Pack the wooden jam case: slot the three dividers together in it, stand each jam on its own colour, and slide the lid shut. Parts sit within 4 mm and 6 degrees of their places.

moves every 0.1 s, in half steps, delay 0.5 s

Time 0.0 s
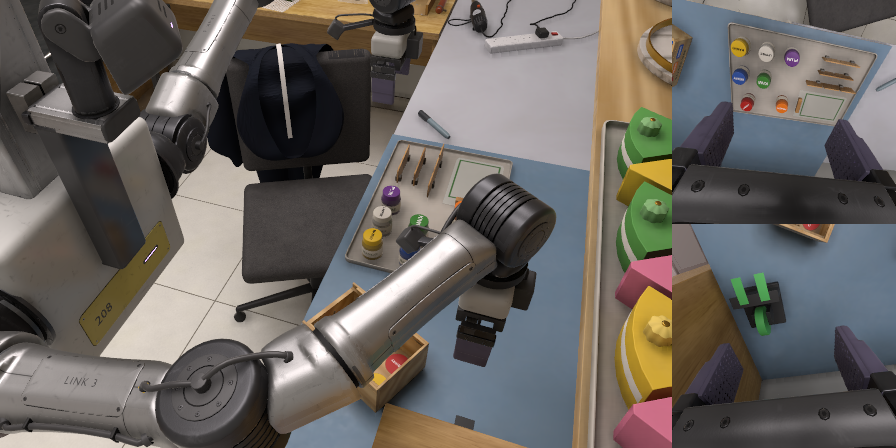C545 R540644351500600500534500594094e471618311 L521634474500600500534500594094e457599523

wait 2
L502502507
L502504515499502499500
L504508525e491512510
L506512532499504499500e487514512
L508516539497506497500e485522516
L510520546496506496500e486532519
L510526552496508496500e484536521
L512534553497510497500e487542521
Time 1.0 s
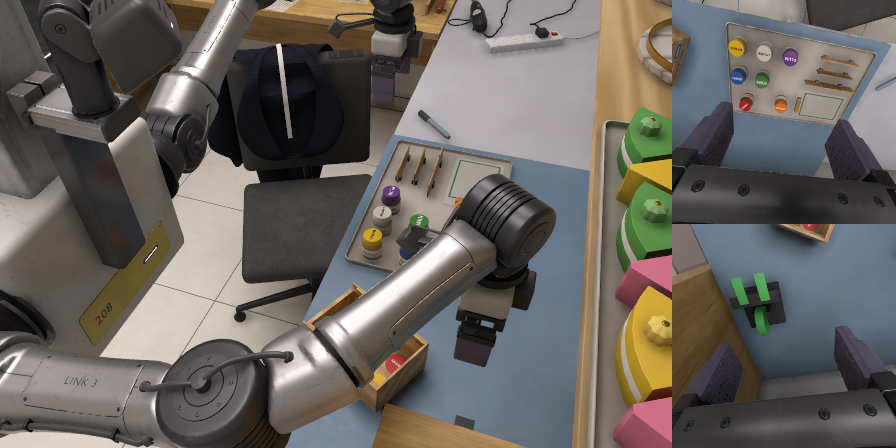C545 R540644351500600500534500594094e471618311 L521634476500600499535500594094e457601524

L513540552497512497500e491546519
L514546550496514499500e495550517
L515550546497518500500e500552516
L518556540499522499500e505556512
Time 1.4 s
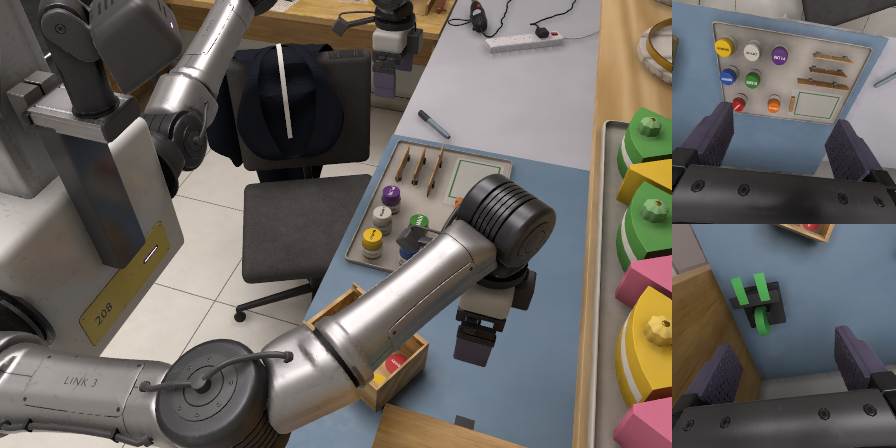C545 R540644351500600500534500594094e471618311 L523638485502600497539502592094e454606528

L520560531499524499500e509554508
L521560524499524499500e512552505
L524558516500526500500e521550500
L526554507503528500500e524544497
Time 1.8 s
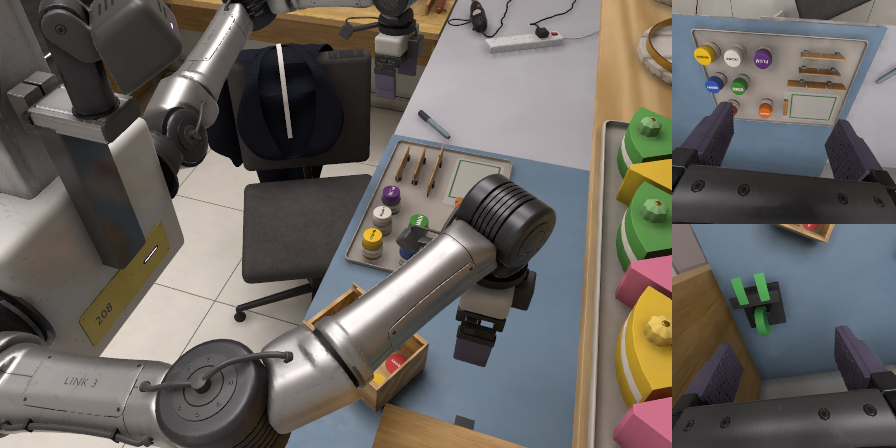C545 R540644351500600500534500594094e471618311 L526647496503600493548505588094e451616532

L528552501503530500500e529540494
L530548497503530500500e532536491
L529540491506528500500
L528534490507526498500
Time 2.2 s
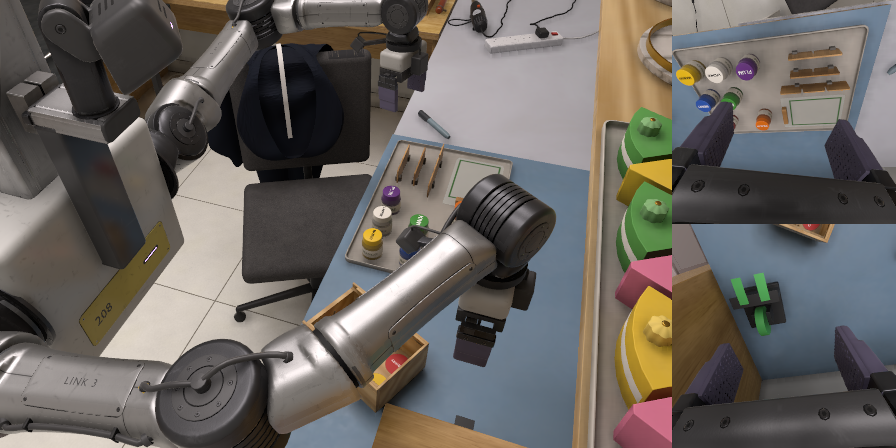C545 R539644351500600500534500594094e471618311 L530660503502600491563506577094e453628534

L526528489506526500500e528520487
Re499496499 L523522489506524500500e528510487
L522516487506520500500e525508490
L519512490507518498500e522508490
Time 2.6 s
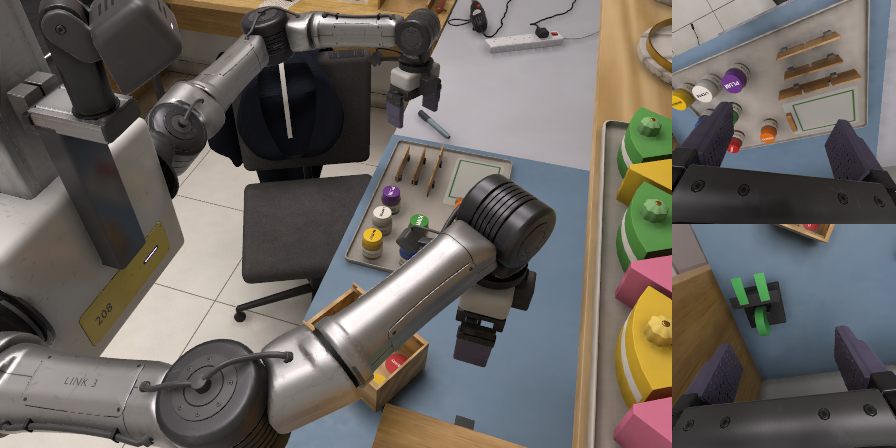C545 R540644351500600500534500594094e471618311 L537671503500600492579504561094e459637533

L515510492504514498500e517504493
L510506495503508500500e511500497
hold
L500500500500502500500
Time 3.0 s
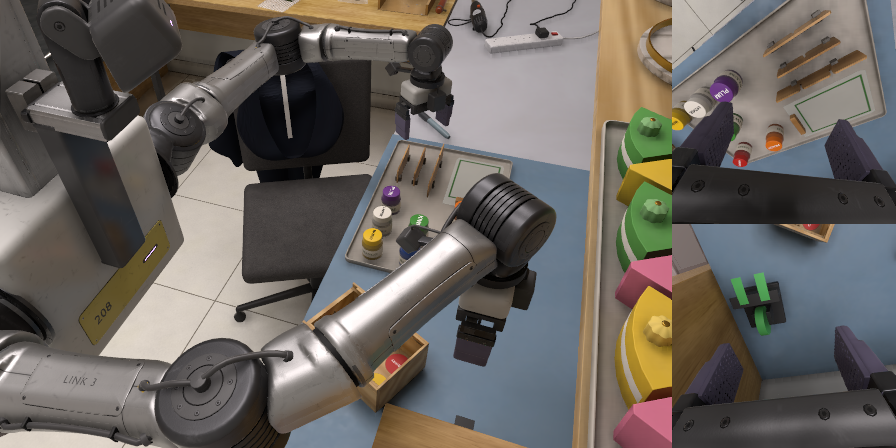C545 R540644351500600500534500594094e471617311 L542677500500600497589502546094e465641530

L500500500
hold
hold
R480500496 L503508503500508500460
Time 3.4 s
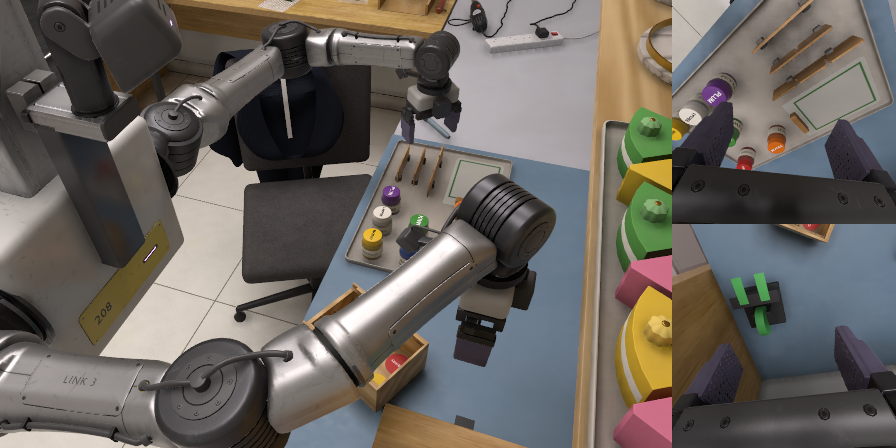C545 R540644351500600500534500594094e471617311 L545679499500600500592500538094e469642528

R457500491 L506516505500516500460
R431500484e469490427 L509528508500526500460
R411500480e458486415 L512536513500534500460
R400500478e452490412 L514538515500538500460
R395500479e453494421 L515538516501540499460
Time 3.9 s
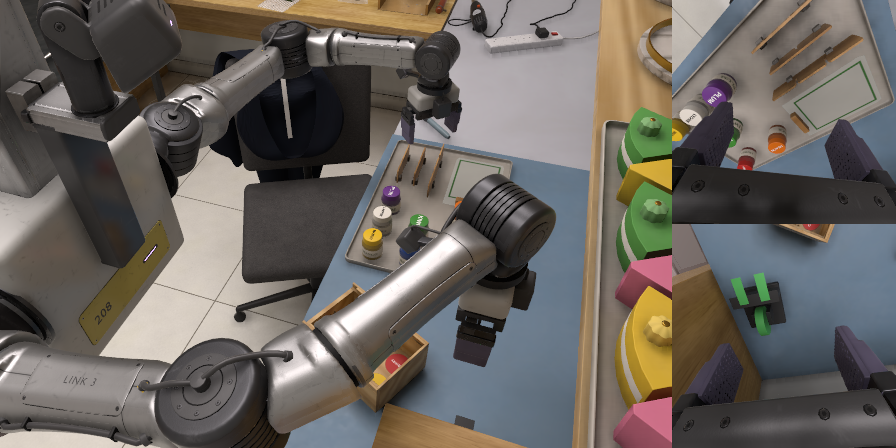C545 R540644351500600500534500594094e471617311 L545679499500600500593500537094e469642528

R395500479 L515538516501540499460
R394500478 L515538516500538500468
R397498478 L515538513500538500500
R397498478 L515536513501536499500e510502495
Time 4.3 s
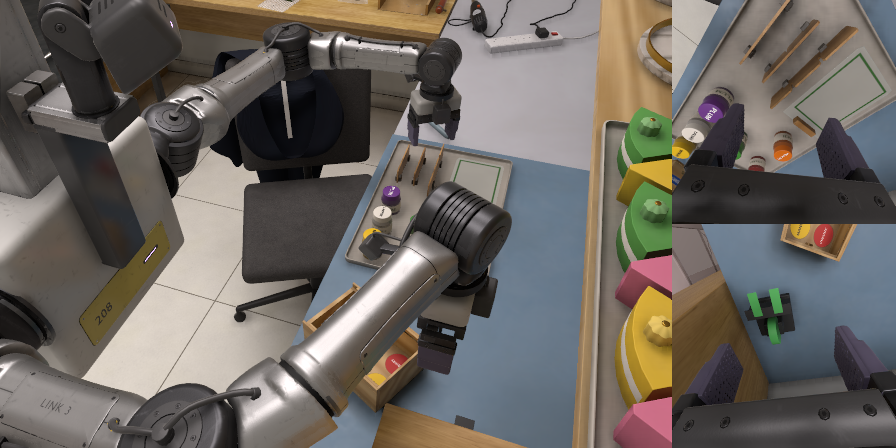C545 R526644348501600500534500594094e465616296 L547684501500600500598500520070e470644527

R395500479 L511530512501530499500
R395500479 L508520509500522500500
R397500478e443494452
R402500477e444492458
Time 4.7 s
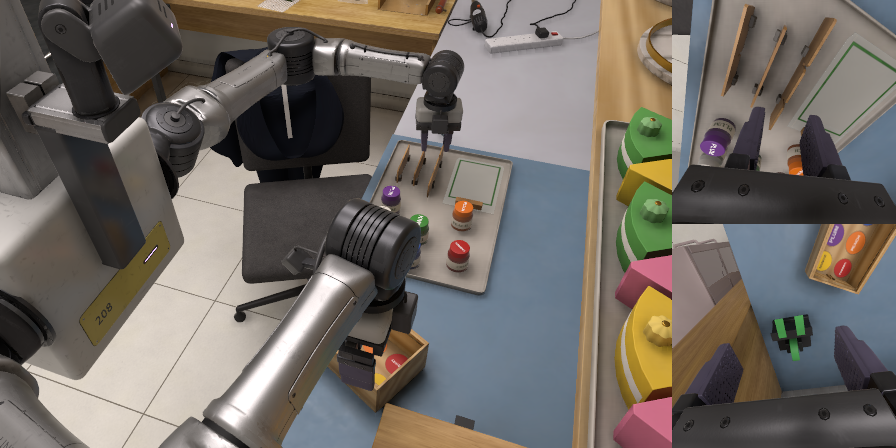C545 R503644343501600500534500594094e454615280 L550693504500600500599500490034e472646526

R421500483 L500500500
R446500489
R474498496
R493498499
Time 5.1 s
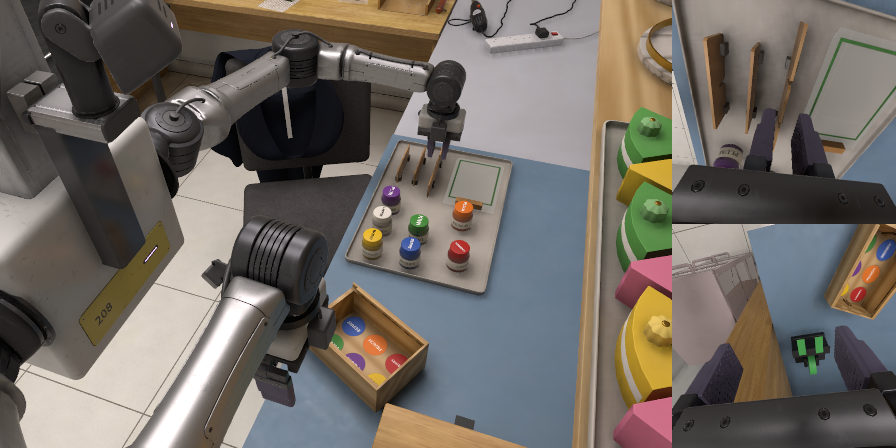C545 R481644339501600500534500594094e443615268 L553699507500600500595500467020e473647525

hold
R500500500
L500502500
L500512500
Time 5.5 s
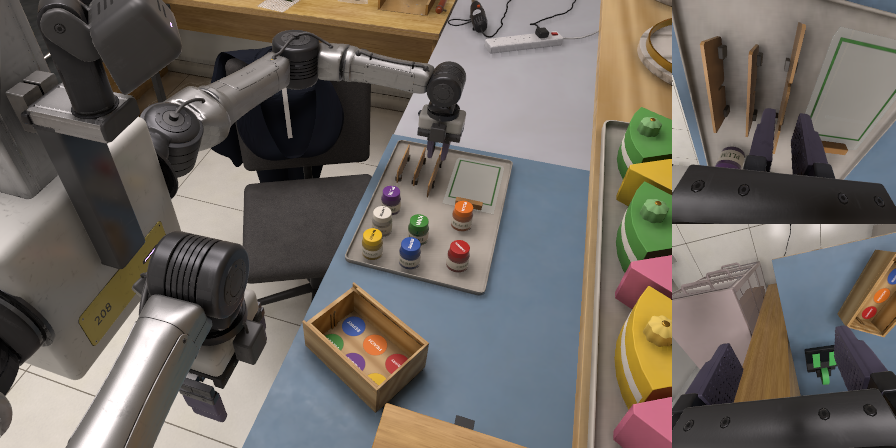C545 R464644335501600500534500594094e433614261 L553700507500600500594500467020e474647525

L500524500
L500536500500502500500
L499542499
L499538499
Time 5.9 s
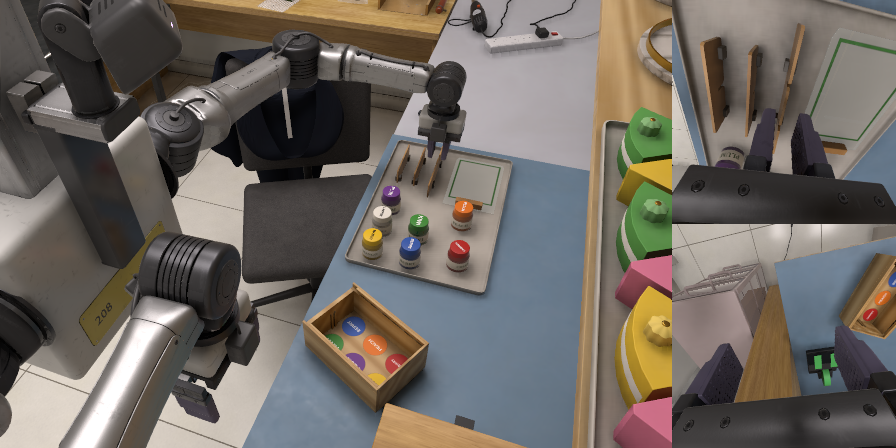C545 R463644335500600500534500594094e433614260 L553699507500600500594500467020e474647525

L500530500500500500480
L501516501
hold
L500500500
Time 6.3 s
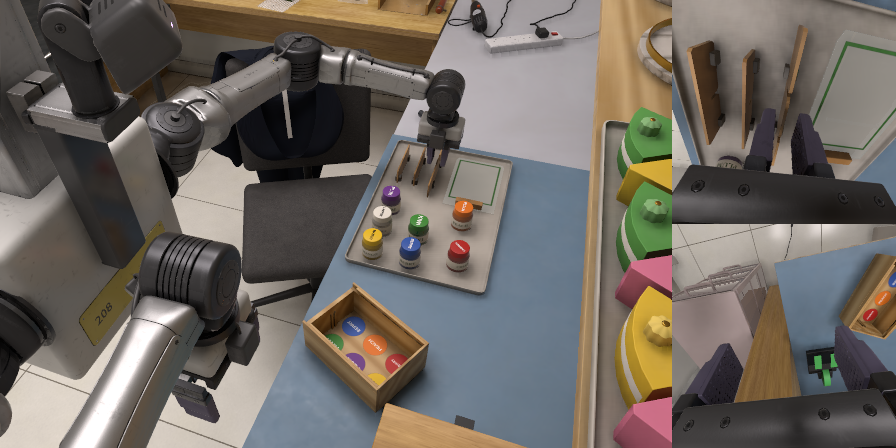C545 R463644335500600500534500594094e433614260 L553705507500600500594500466020e474648525

L500500500
hold
hold
hold
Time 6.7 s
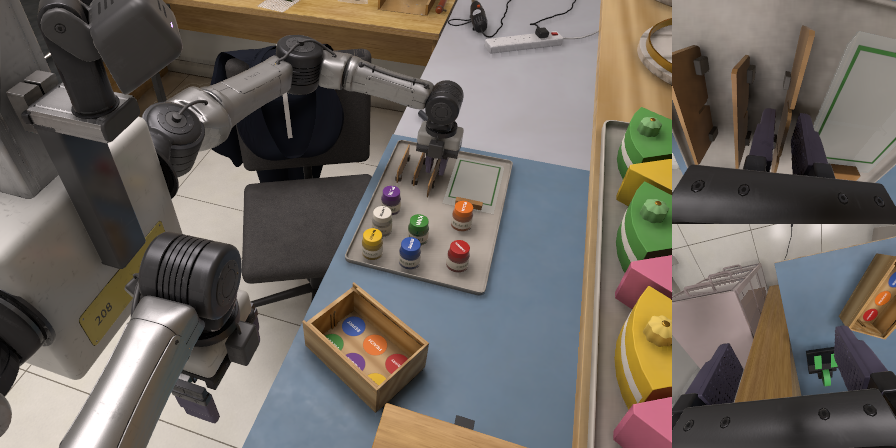C545 R463644335500600500534500594094e433614260 L553711507500600500594500466020e475649524

hold
L500480500
L500456500
L498430496
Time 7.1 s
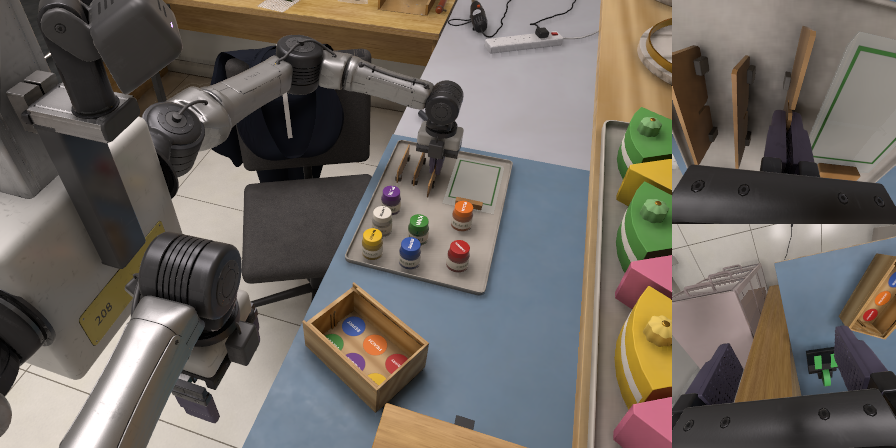C545 R463644335500600500534500594094e433614260 L553711507500600500594500466002e475649524

L495414488500498500500
L485422463500490500500
L476444436500482500500
L468470415500478500500
L463490403499476501500
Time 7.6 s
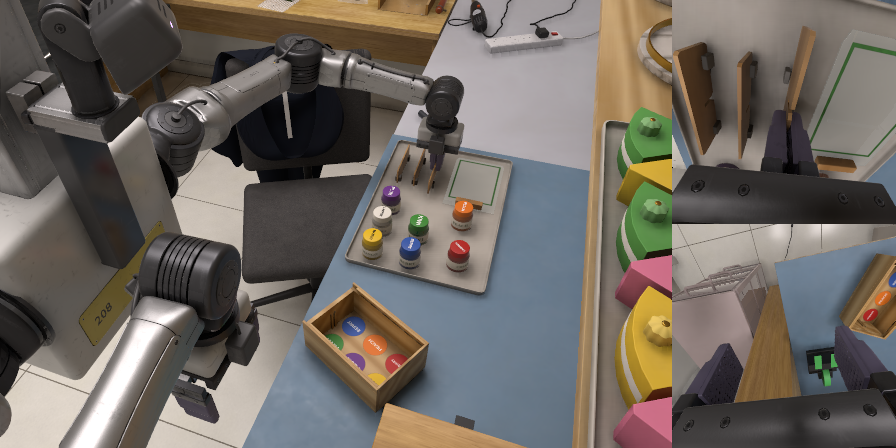C545 R463644335500600500534500594094e433614260 L553706507500600500594500466002e474648525

L461500399499474501500
L461502399499474501500
L463504400499476501500
L461504399499476501500e529510480
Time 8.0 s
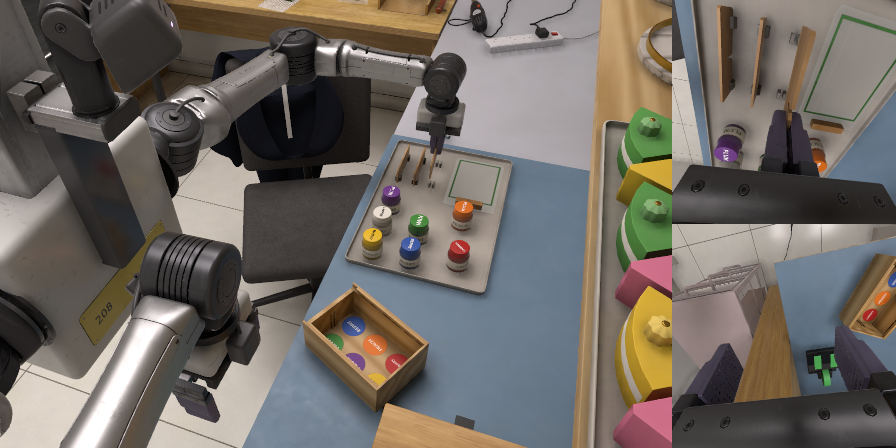C545 R463644335500600500534500594094e433614260 L550690499501600501596500473002e473645526

L461502399499474501500e531510477
L461502399500474500500e539514468
L463504400500474500500e542514465
L463502400499474501500
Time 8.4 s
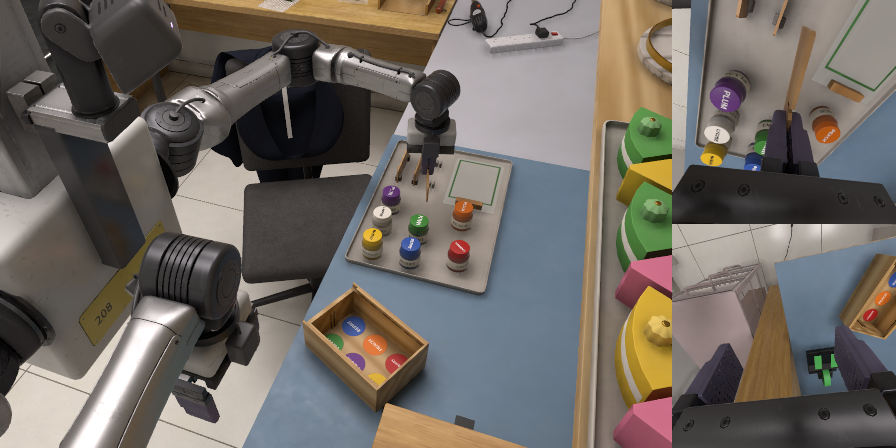C545 R463644335500600500534500594094e433614260 L542689478501600501600500492002e475646524

L463502400499474501500
L463502400499474499500
L463502400499474499500
L461500399499474501500
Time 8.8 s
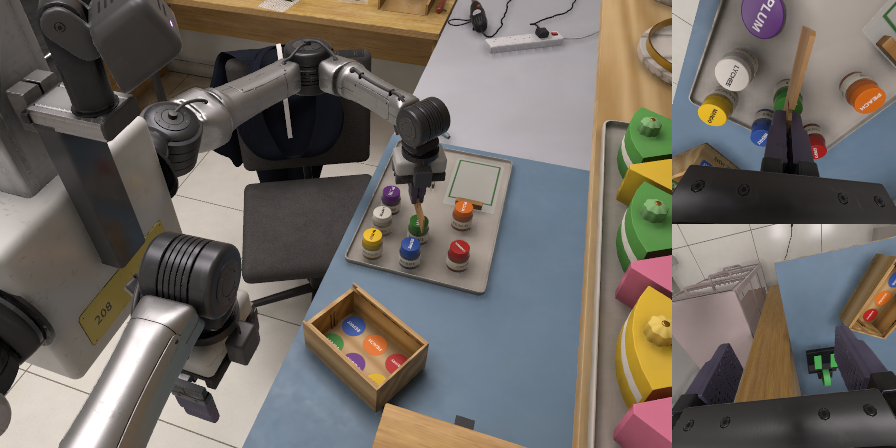C545 R463644335500600500534500594094e433614260 L533689456500600501599500510002e482649519

L463500400499474501500
L463502400500474500500e549516421
L462502402500474500500e546514415
L462502402500474500500e543512407
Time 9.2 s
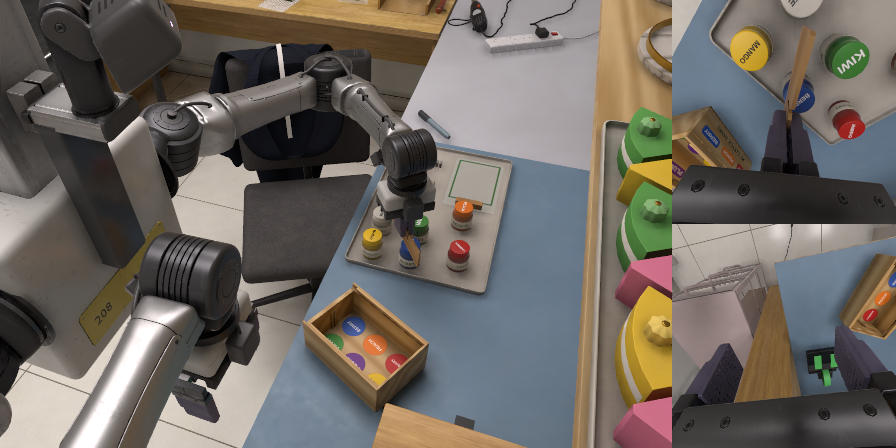C545 R463644335500600500534500594094e433614260 L525690435501600501596499530002e492653509

L462502402499476501500e538500406
L463500406499476501500e534486410
L473500425500480500500
L481500449500486500500
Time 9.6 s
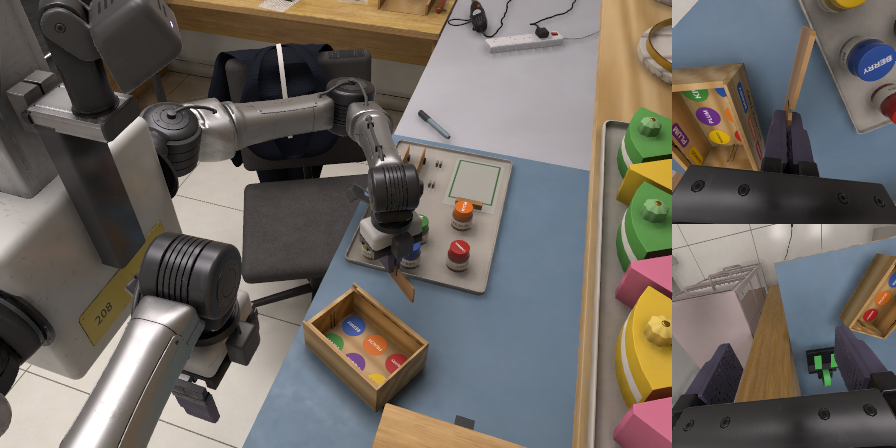C545 R463644335500600500534500594094e433614260 L517690413501600500588499548002e503657492

L490500475
L495500493
hold
hold
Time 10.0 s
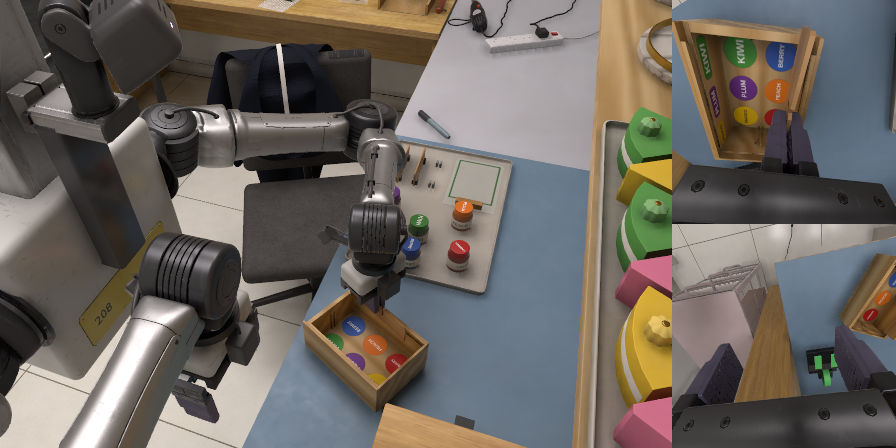C545 R463644335500600500534500594094e433614260 L509690392500600500578500563002e512657472

L501516501
L500530503
L499542504
L500544503
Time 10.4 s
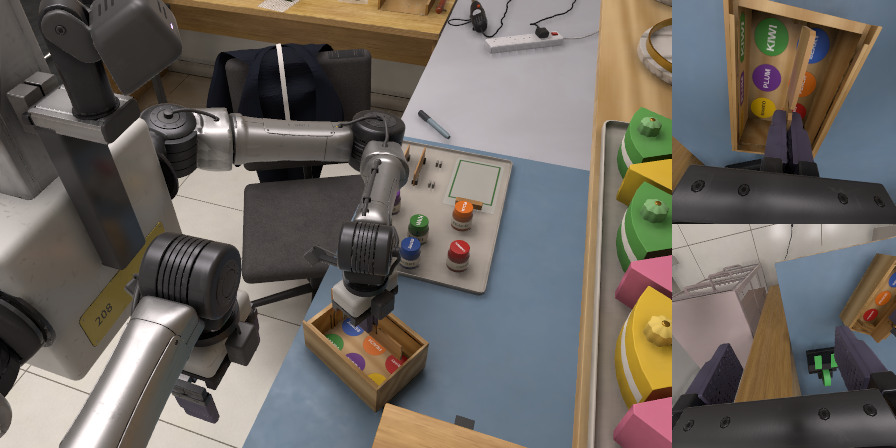C545 R463644335500600500534500594094e433614260 L506690384500600501573499568002e514658464

L500542500
L500538500
L501536499
L500536500
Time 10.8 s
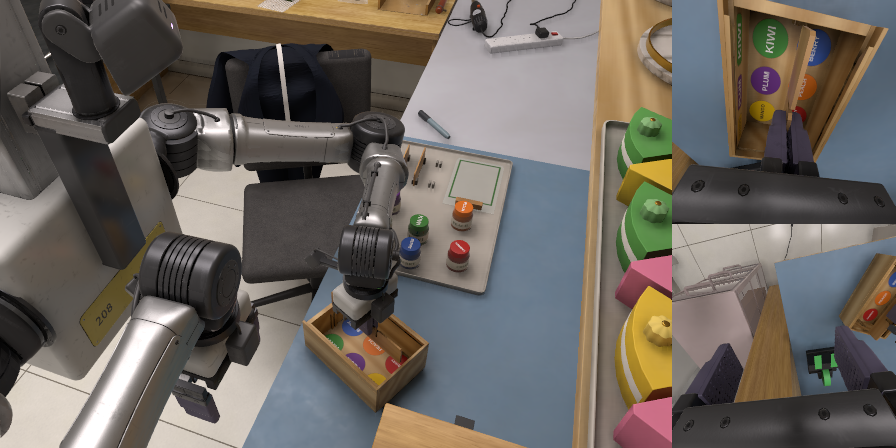C545 R463644335500600500534500594094e433614260 L506694385500600500573500568002e513660465

L500532500
L500528500
L500516500
hold
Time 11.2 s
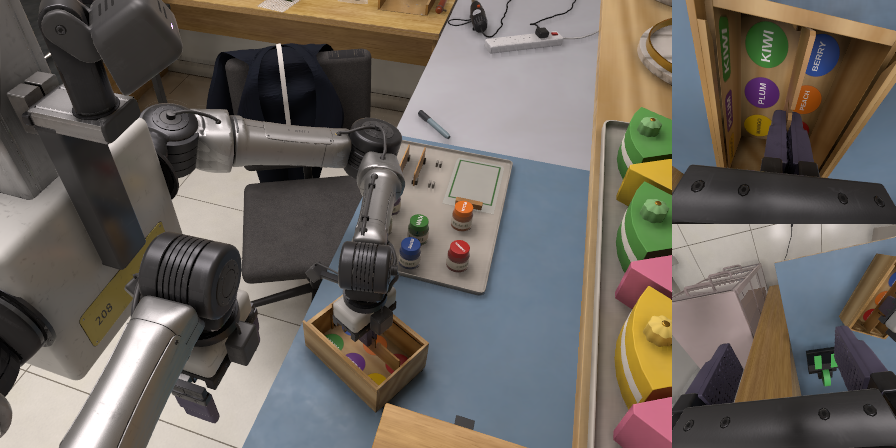C545 R463644335500600500534500594094e433614260 L506703385500600500574500568002e512664466

L500502500
hold
L500502500500500500516
hold
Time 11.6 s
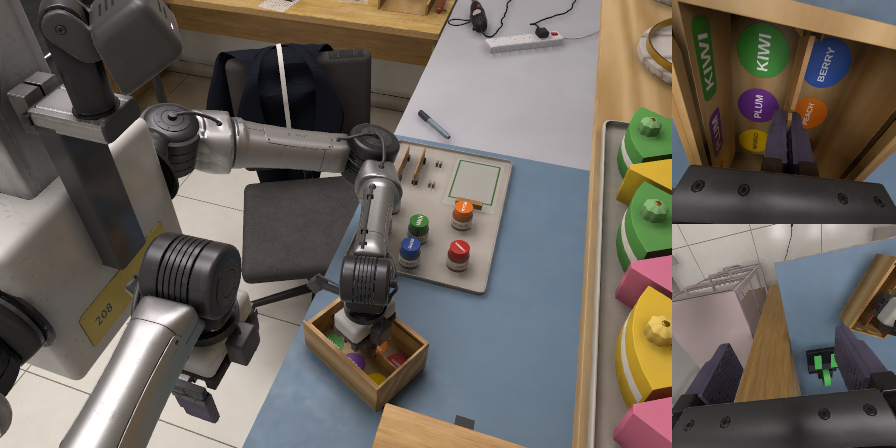C545 R463644335500600500534500594094e433614260 L506710385500600500574500568002e511668466

hold
hold
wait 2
L500496500
L500478500
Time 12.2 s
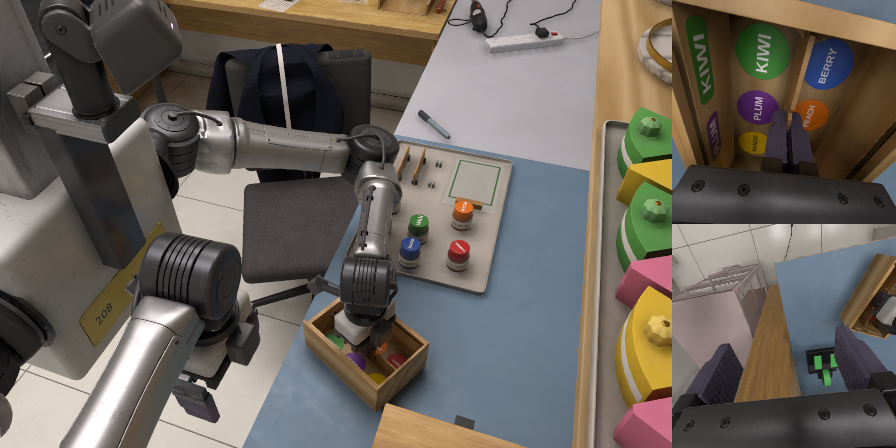C545 R463644335500600500534500594094e433614260 L506710385500600500574500568003e511668466

L500456500
L502432504
L504418514
L512432540500508500500e501454538
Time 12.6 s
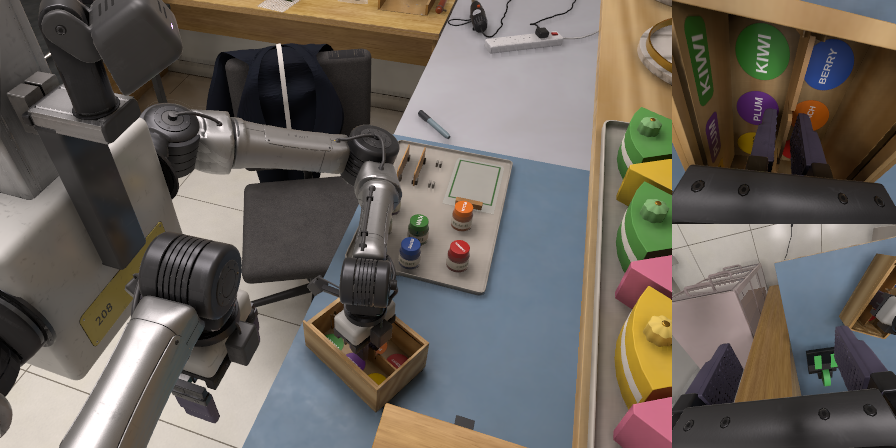C545 R463644335500600500534500594094e433614260 L506711385500600500574500568018e511668466

L521460570500518500500
L527486593500524500500
L530500604500526500500
L532508606500526500500
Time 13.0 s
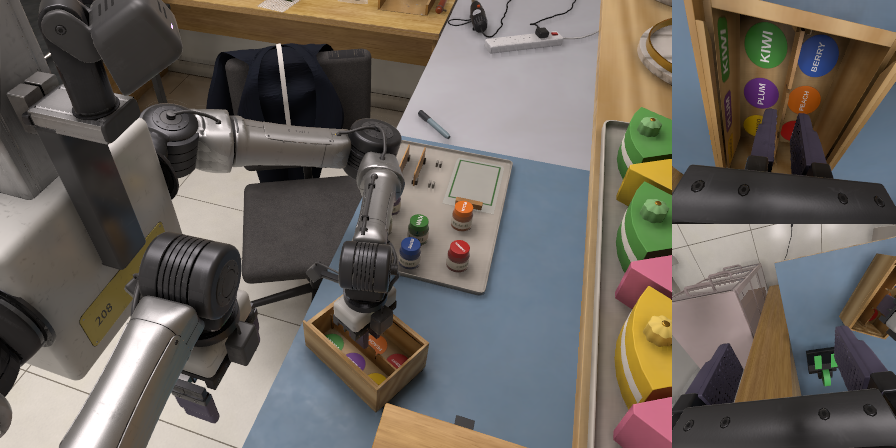C545 R463644335500600500534500594094e433614260 L506699386500600500574500568018e512664466

L532508606500524500500
L532508606500524500500
L532506606501526501500
L532506606503526500500
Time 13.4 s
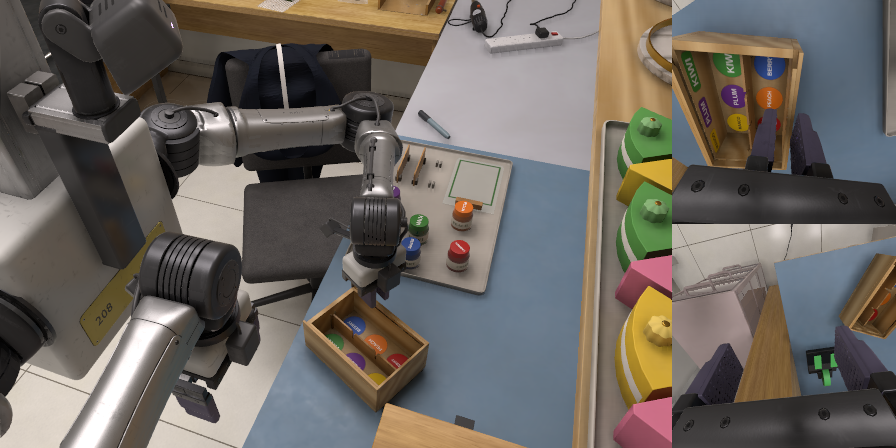C545 R463644335500600500534500594094e433614260 L511692402500600500582500557018e509657480

L532508606501526499500
L532508606500526500500
L533508607500526500500
L533506607500526500500
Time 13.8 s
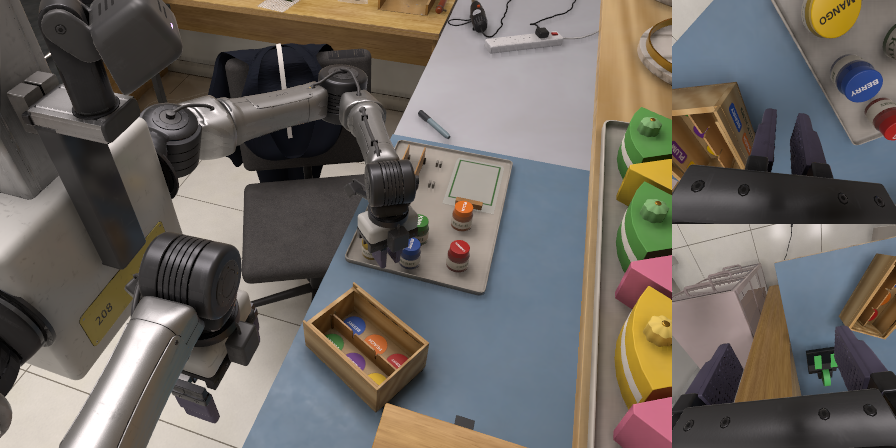C545 R463644335500600500534500594094e433614260 L518693425500600499591500541018e498654501

L532506606501524499500
L530506604501524499500
L532506606500526500500
L533508607500526500500
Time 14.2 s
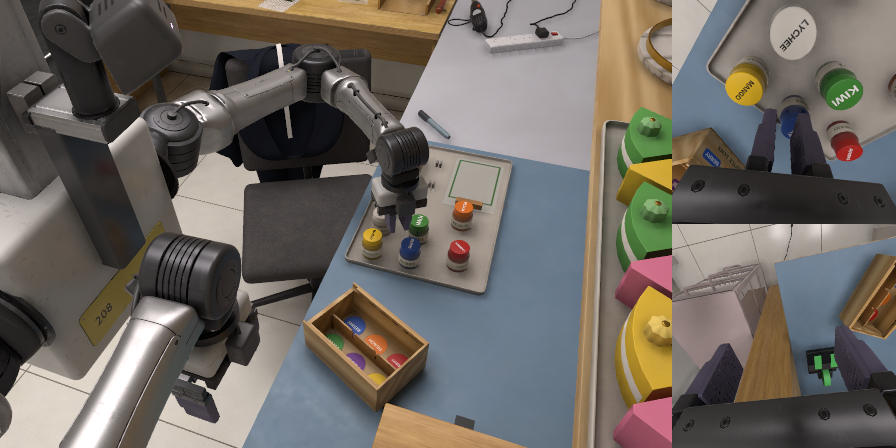C545 R463644335500600500534500594094e433614260 L525695448500600500598500522018e485650517

L533508604501526499500
L533506604501526499500
L532506606500526500500
L530508604500526500500
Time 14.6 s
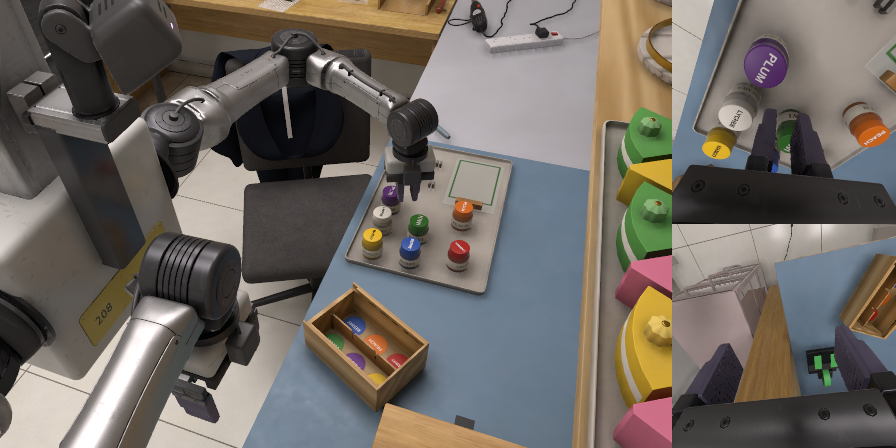C545 R463644335500600500534500594094e433614260 L532696471500600500600500503018e473646526

L529508600501524499500
L525506581501520499500
L517504556501514499500
L510502525501508499500
